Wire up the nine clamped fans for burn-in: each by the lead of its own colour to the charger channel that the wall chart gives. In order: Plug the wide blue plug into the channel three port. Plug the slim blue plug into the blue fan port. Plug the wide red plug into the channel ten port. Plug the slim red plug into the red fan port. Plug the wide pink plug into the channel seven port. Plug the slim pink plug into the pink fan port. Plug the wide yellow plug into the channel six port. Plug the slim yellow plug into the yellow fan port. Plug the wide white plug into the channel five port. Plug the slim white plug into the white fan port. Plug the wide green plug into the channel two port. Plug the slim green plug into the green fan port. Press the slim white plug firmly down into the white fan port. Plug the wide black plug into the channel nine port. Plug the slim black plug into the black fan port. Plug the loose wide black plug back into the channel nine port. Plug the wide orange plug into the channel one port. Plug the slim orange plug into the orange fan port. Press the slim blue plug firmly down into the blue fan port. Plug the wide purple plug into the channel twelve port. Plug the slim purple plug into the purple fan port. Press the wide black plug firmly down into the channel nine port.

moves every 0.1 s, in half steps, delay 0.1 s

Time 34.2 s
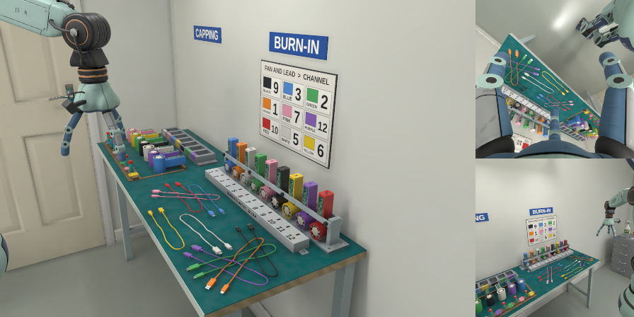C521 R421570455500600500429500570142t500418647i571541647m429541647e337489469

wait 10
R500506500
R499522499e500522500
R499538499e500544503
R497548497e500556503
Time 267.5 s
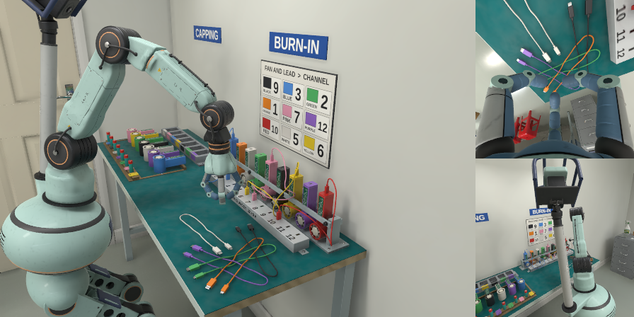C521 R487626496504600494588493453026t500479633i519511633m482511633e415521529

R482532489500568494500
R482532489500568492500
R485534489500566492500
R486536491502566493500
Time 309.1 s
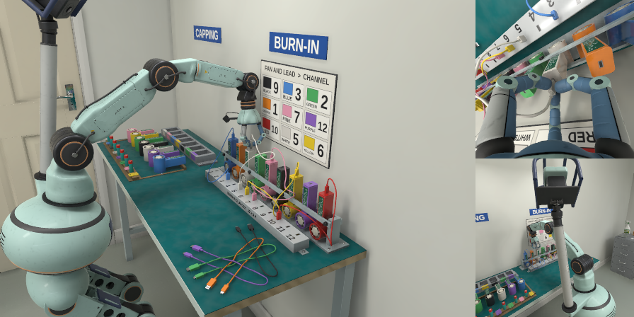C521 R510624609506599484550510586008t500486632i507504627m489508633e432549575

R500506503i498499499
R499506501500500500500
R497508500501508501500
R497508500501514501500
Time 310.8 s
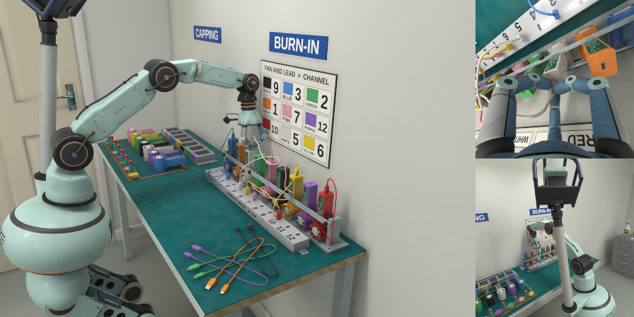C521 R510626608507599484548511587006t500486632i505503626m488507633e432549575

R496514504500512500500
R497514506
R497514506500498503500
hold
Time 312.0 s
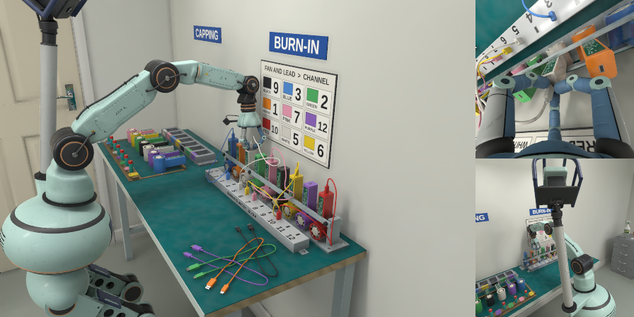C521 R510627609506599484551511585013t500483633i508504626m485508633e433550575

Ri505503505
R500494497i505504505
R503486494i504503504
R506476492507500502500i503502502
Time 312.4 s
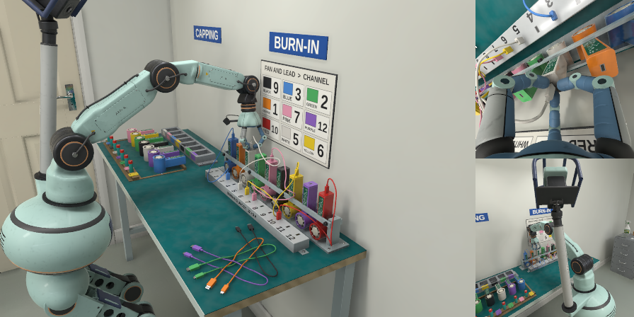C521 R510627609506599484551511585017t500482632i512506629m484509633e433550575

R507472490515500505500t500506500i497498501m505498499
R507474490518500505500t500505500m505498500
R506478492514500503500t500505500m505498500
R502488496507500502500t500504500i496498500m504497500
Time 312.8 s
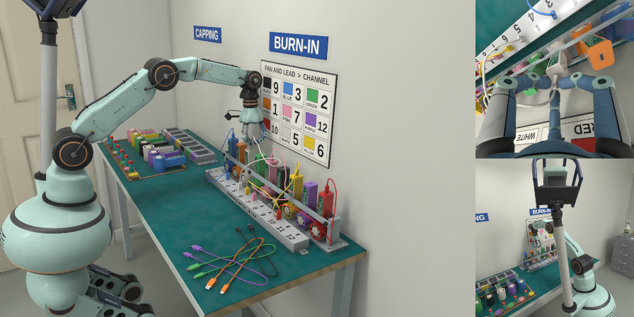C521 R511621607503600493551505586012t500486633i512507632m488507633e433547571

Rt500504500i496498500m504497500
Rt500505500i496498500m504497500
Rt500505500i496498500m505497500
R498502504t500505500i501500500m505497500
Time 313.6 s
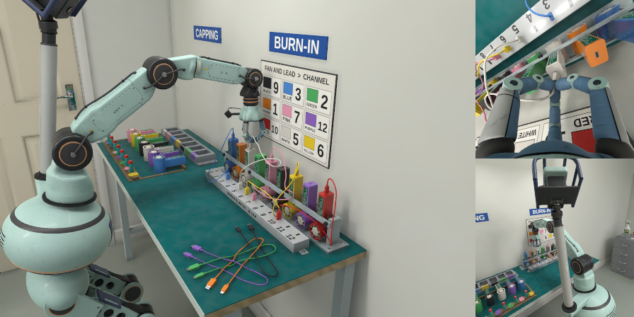C521 R511620607503600496551502586002t500492633i509505633m493505634e432546571

R499516501
R499520499
R500522497
R501520499
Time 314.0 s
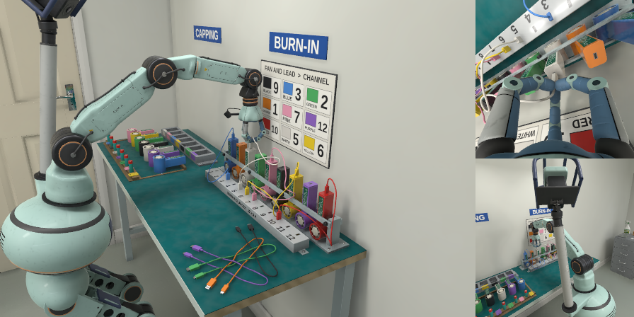C521 R510620608503600496551502586001t500492632i508505632m493505633e432546571

R501516499
hold
hold
hold
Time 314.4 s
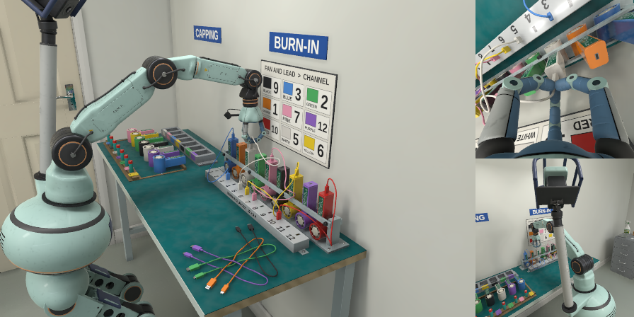C521 R510621608503600496551502586001t500492632i508505632m493505633e432546571

hold
hold
hold
R500512500
R500508500t500500499i499499499m501499498
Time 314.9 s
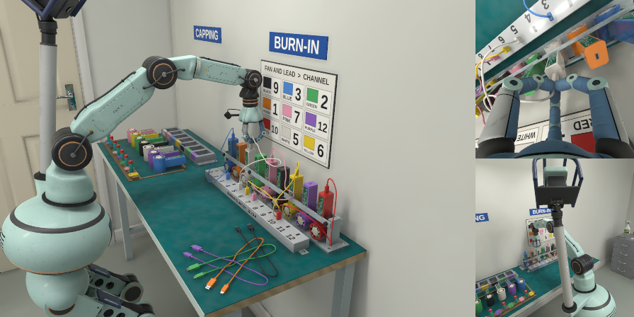C521 R510621608503600496551502586001t500492632i508505632m493505633e432546571

R503506500t500492500i506503500m494503499
R503502500t500488500i510506500m489506500
R500498500t500488501i511507501m489506501
R497490500i506504501m493504501
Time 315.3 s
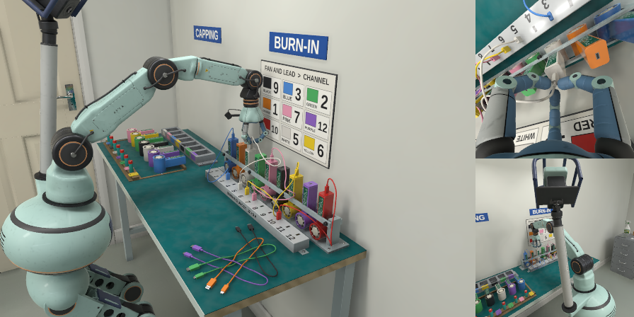C521 R511621608502600496551502586017t500483632i514508632m486508632e433547571

R496476501t500498500
R490462504
R472448499
R448440488
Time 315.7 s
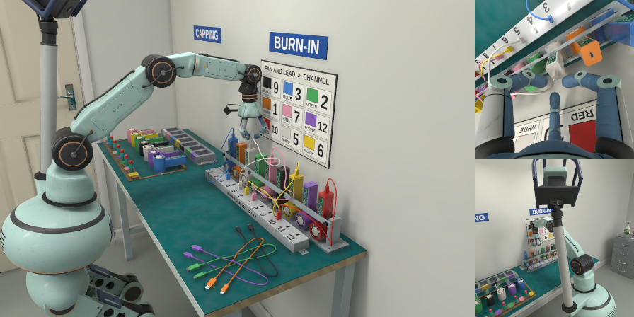C521 R509615608503600496551502586027t500479633i518511633m481511633e431545571

R422448471501500501500
R406468456
R403482442501500501500
R408490430503500503500
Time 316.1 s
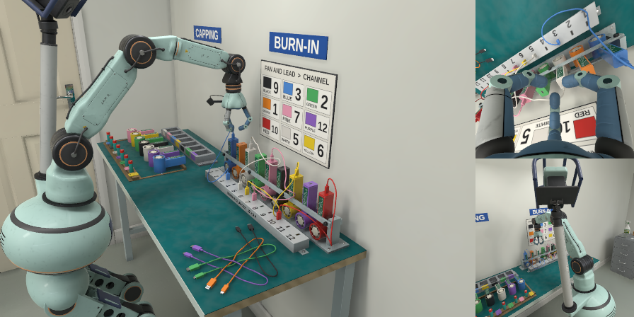C521 R491606601503600497551501586027t500479632i518511633m481511633e417528564

R432494411
R458496395501500504500
R488498389
R508500387500500503500
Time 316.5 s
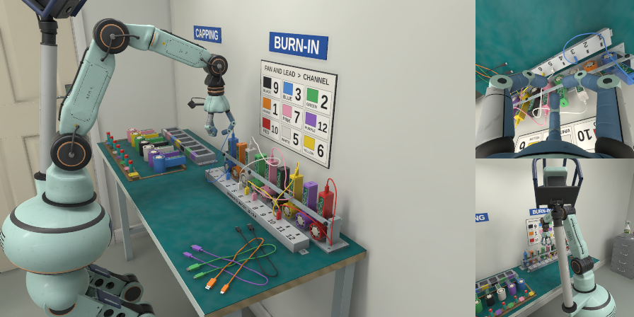C521 R479604584502600499551500586027t500479632i518511633m481511633e401516553

R516500382500500503500
R519500385501500501500
R518500399
R516500414499500501500
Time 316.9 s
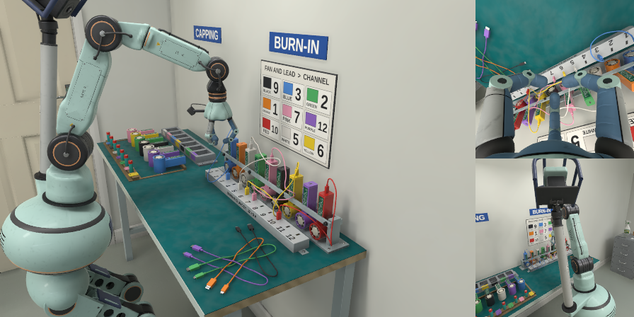C521 R482604557501600501551499586027t500479632i518511633m481511633e399514547

R514500435
R509502456
R505502476
R500500492
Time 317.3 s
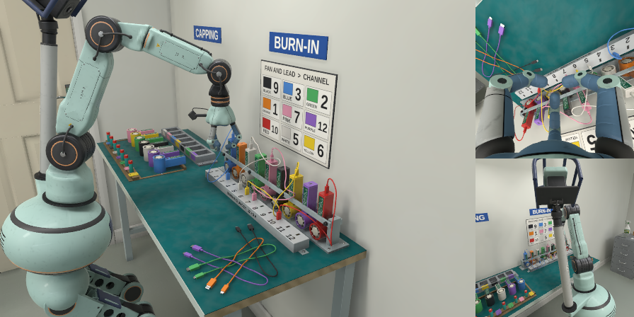C521 R484604544500600500551500586027t500479632i518511633m481511633e401514544

hold
R500500500500500500500
R501500501
hold
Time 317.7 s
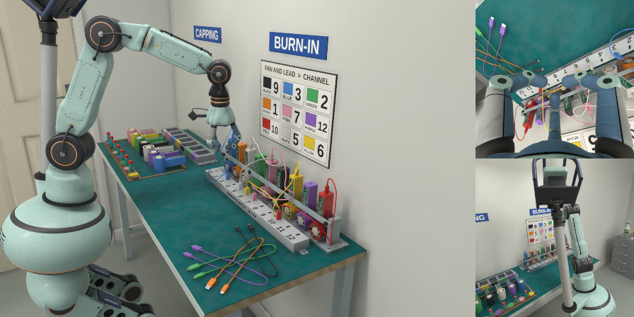C521 R484604543500600500551500586027t500479632i518511633m481511633e401515544

B500498500
B499493500
B499487500
B499481500
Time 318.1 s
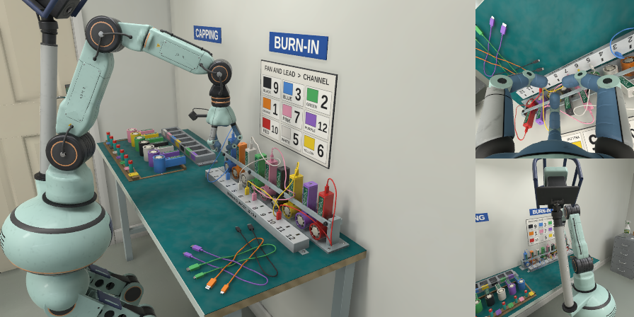C521 R484604542500600500551500586027t500479632i518511633m481511633e402515542

B499477500
B498474500
B498470500
B497466500
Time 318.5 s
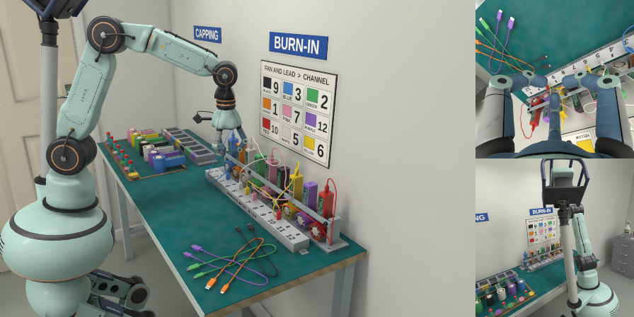C521 R489604533500600500551500586027t500479632i518511633m481511633e406515534

B497465500
B498464500
B498464500
B498464500
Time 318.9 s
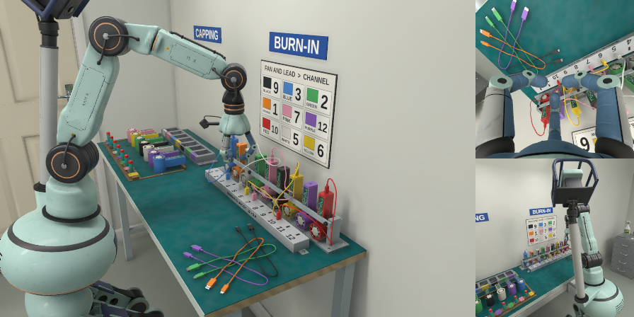C521 R496604519500600500551500586027t500479632i518511633m481511633e413515520

B497466501
B497467501
B498470500
B499474500
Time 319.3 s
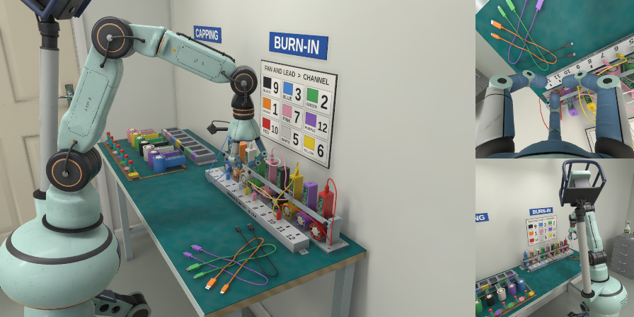C521 R502604505500600500550500586027t500479632i518511633m481511633e419515507

B499478500
R499500501 B498482500
B499487500
B499492500
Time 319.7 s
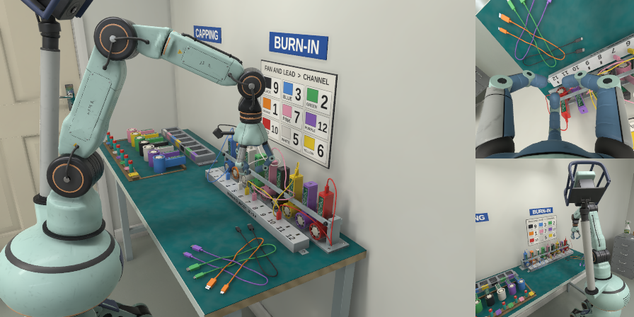C521 R507604497500600500550500586027t500479632i518511633m481511633e424515498

hold
hold
hold
hold
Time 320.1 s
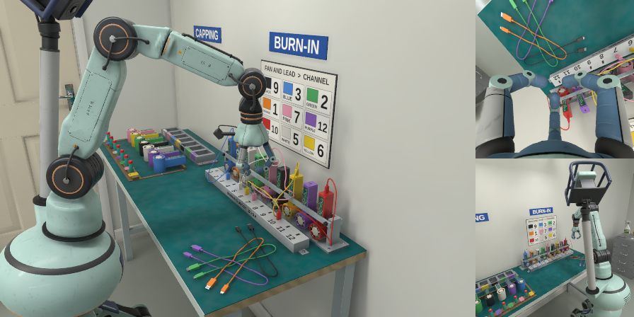C521 R507604496500600500550500586027t500479632i518511633m481511633e425515496

hold
R485512492500492500500
R468524483499482501500
R454534474500470503500
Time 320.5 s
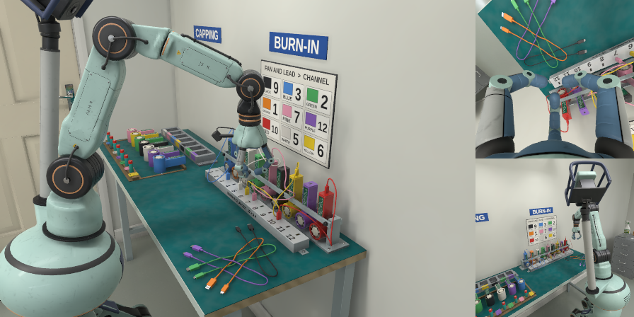C521 R505606495500600500547500588027t500479632i518511633m481511633e424514496

R442544466498456504500
R435550465498446504500
R435550465498440507500
R438548465498438507500
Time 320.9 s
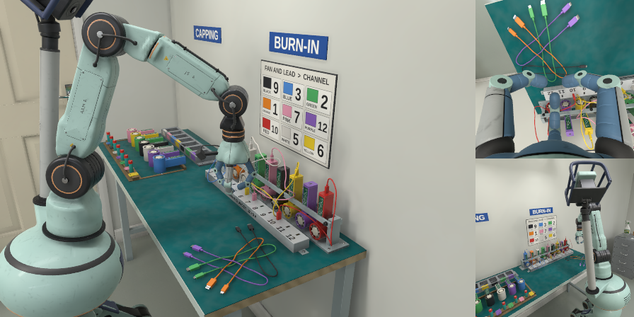C521 R494615489498600499520502598027t500479632i518511633m481511633e419512495

R442546466500438508500
R442544469501438507500
R445546469501436507500
R446552471501436507500
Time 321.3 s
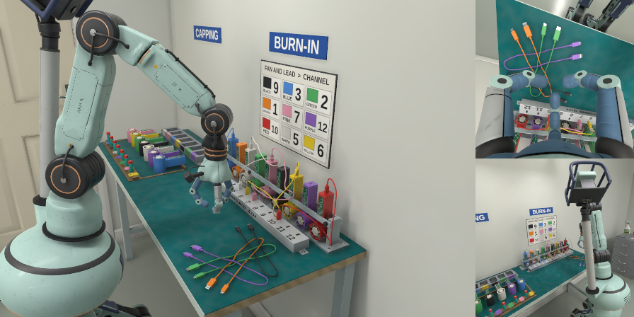C521 R479626481493600497468501595027t500479632i518511633m481511633e416511494

R452562474502436509500
R457576477502436509500
R465586480502440509500
R478586488502452509500
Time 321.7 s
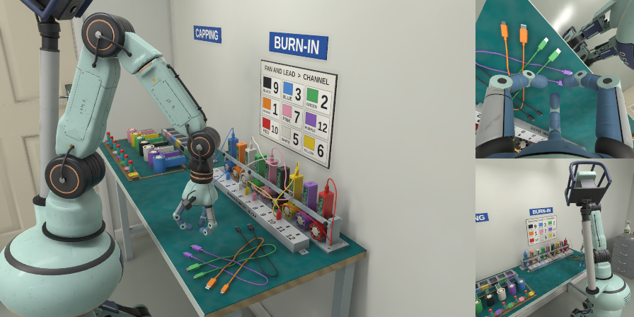C521 R469641475489599494428496569027t500479632i518511633m481511633e420512493

R489580494503464506500
R496562498501482501500
R497542500
R500522500
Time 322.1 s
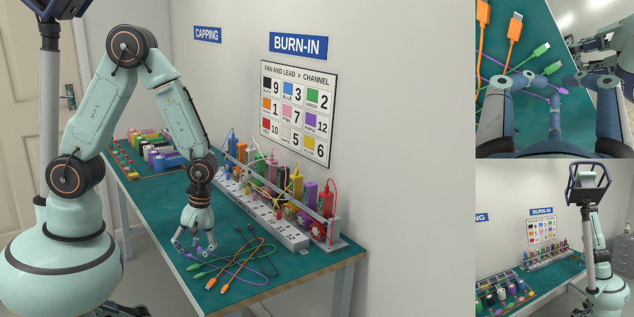C521 R467657474487599493415492552027t500479632i518511633m481511633e434519491

R500506500499500499500
R500500500
hold
R500496500
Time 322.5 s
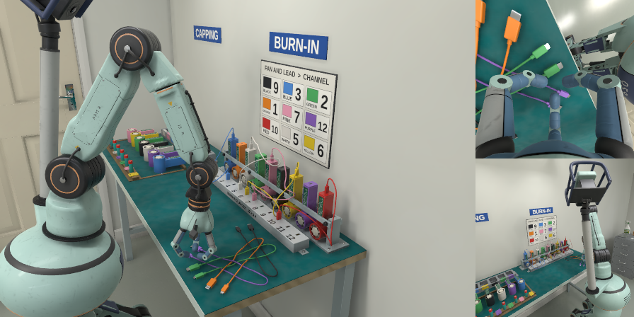C521 R467659474487599493415493552027t500479632i518511633m481511633e436520491

R500482500
R500468500500502500500
R500478500500504500500
R500498503
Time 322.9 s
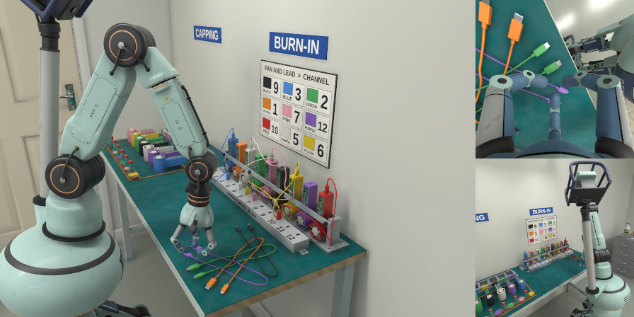C521 R467655474487599493415493552027t500479632i518511633m481511633e433518491

R500520503
R499530501
R500522500
hold
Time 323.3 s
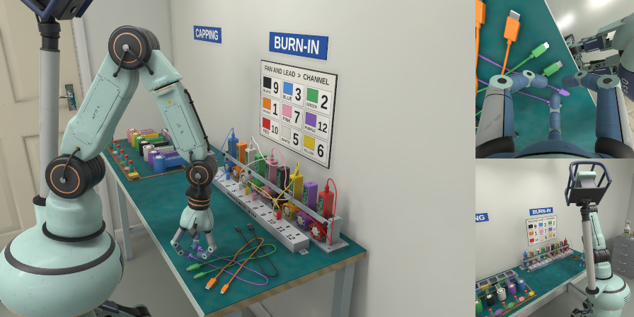C521 R467658474487599493416493553027t500479632i518511633m481511633e435519491

R500500500
hold
R500496500500502500500
R500482500
R500468500
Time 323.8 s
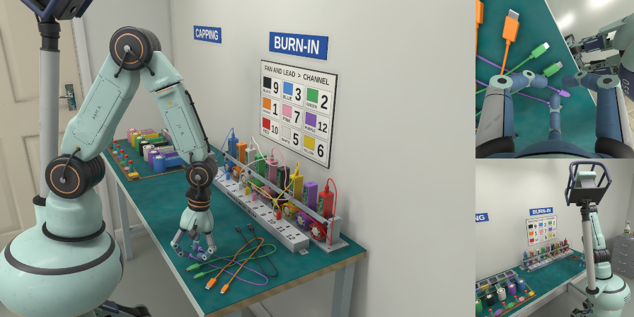C521 R467658474487599493416493554027t500479632i518511633m481511633e436520491

hold
R500498500
R500518500
R500528500
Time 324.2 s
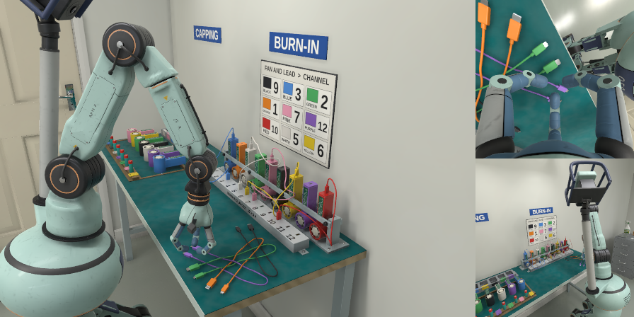C521 R466655474487599493416493554027t500479632i518511633m481511633e432518491

R499522499
hold
hold
hold
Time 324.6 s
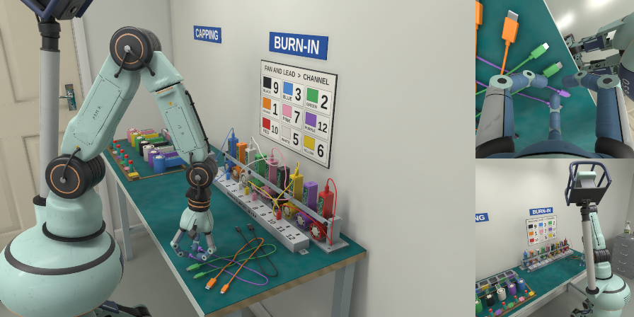C521 R466659474487599493416493554027t500479632i518511633m481511633e436520491

R500522489
R499542479500498500500
R501540483
R500528494
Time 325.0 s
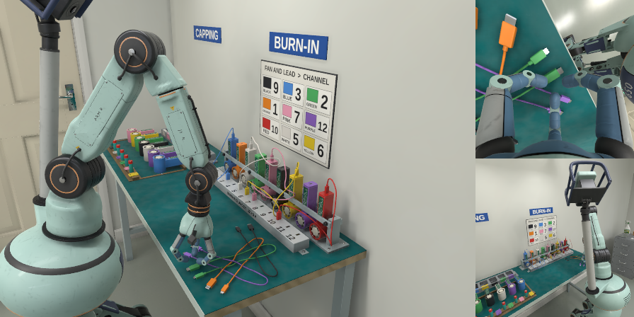C521 R466663472487599493416493554027t500479632i518511633m481511633e440523489

R499518501
R499514501
R500508500
R500508500
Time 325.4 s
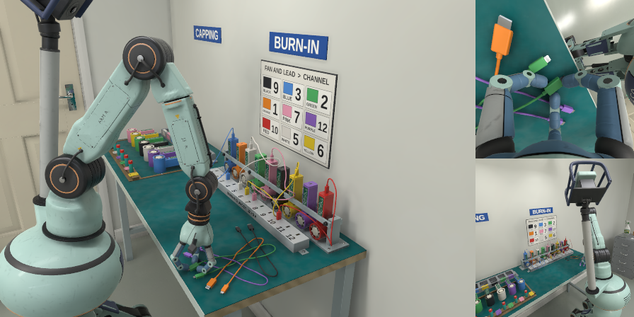C521 R466668471487599493416493553027t500479632i519511632m481511633e444525488

hold
hold
hold
hold
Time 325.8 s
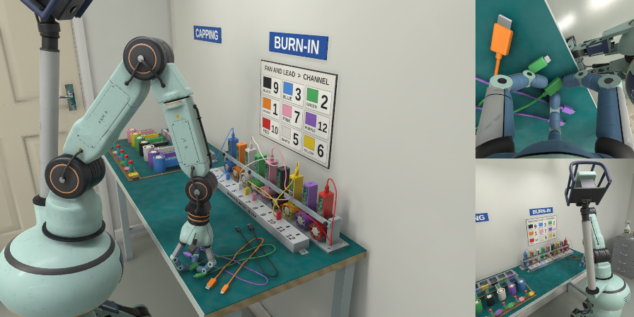C521 R466668471487599493416493553027t500479632i519511632m482511632e444525488

Rt500499501
Ri499499502
Rm501500501
hold
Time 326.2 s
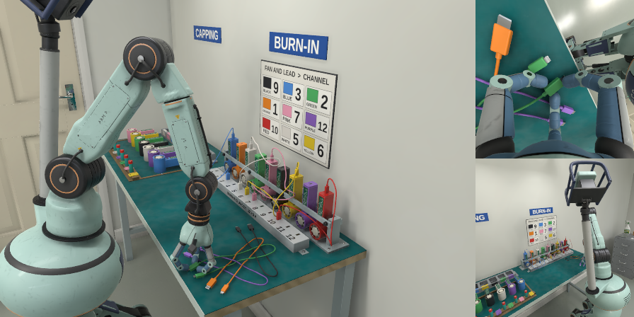C521 R466668471487599493416493553027t500479632i519511632m482511632e444525488

Rt500502501i498499502m502499501
R501506499499500499500t500505500i496498501m505497500
R499506499497500494500
R500508500497500494500t500500499m505497499
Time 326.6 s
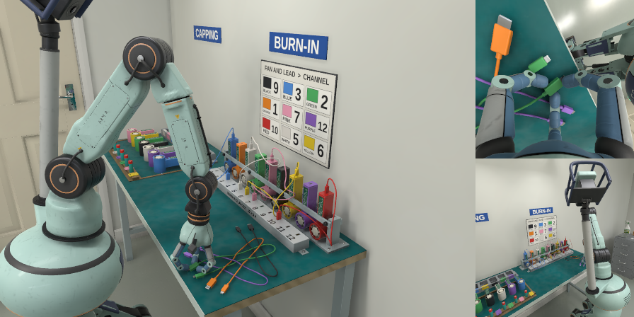C521 R466668471487599492416493553025t500480633i518511632m483510633e444525489

Ri496497501m505497500
Rm500500499
Rt500501499i500500501m501499499
Rt500504498i497498499m504498497
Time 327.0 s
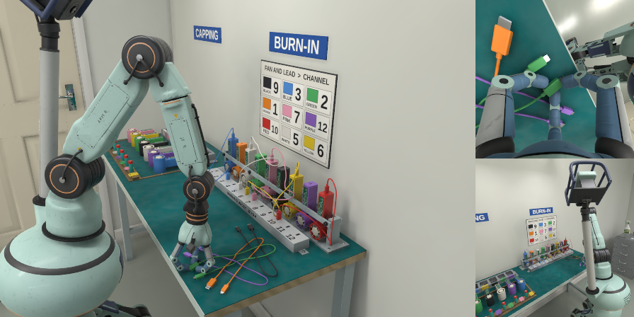C521 R466668471490599491415496553020t500480633i517510632m487507633e443525489

R503506500t500506498i494497498m507496496
R503500500t500505498i494496498
R501492501
R500480500
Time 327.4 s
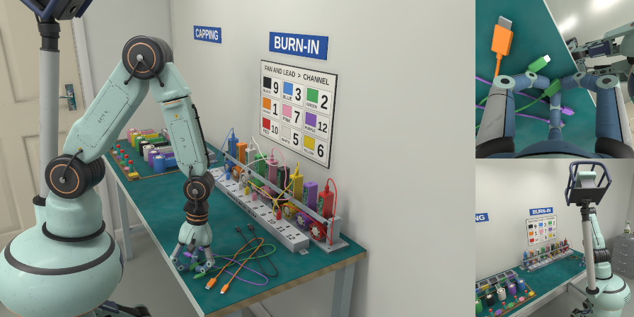C521 R466668471490599491415496553017t500482632i516509630m488508632e443525489

R500470500
R500466500t500502498i498499499m503497497
R500466500
R500476500
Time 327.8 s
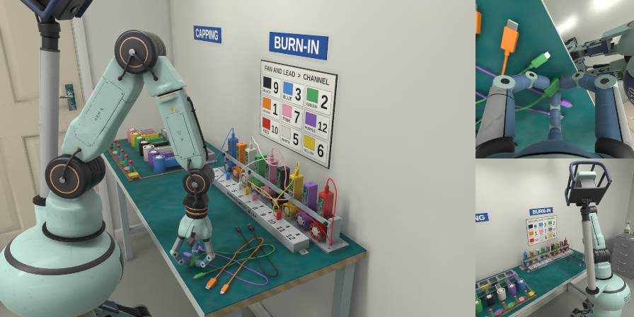C521 R466662471490599491415497553017t500482632i515508631m488508632e438521490

Rt500503499m503497498
hold
hold
R500478500
